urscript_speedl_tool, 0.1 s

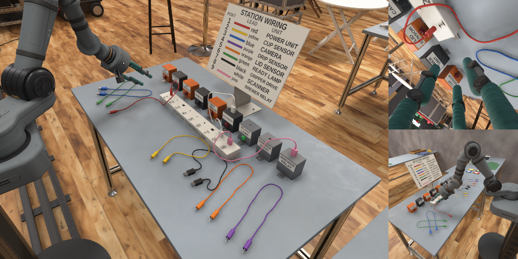R -220 563 1083, 50 70 52, -46 72 -52, 45. Base. Camera 694, 0 62 78, 100 0 0

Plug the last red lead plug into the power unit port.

speedl(in_tool([-0.093, 0.077, -0.046, -0.73, -0.42, -0.09]), a=5)
rq_move(165)
set_base([0.000, 0.000, 0.00])
